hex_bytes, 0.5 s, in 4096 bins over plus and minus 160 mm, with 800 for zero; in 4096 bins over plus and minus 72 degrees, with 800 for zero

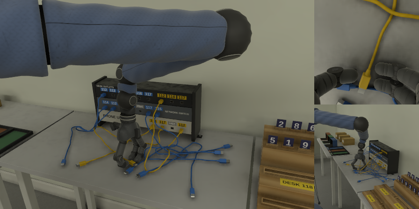R -131 619 866, -2 99 -13, 53 12 84, 27, tips 0 -26 158, 15 23 159, -15 24 160. Base. Camera 624, -1 39 92, 100 4 0

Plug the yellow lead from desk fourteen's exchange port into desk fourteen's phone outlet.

7E57FC81A800800800E118008367FE8007A97E78007C77FF800800800
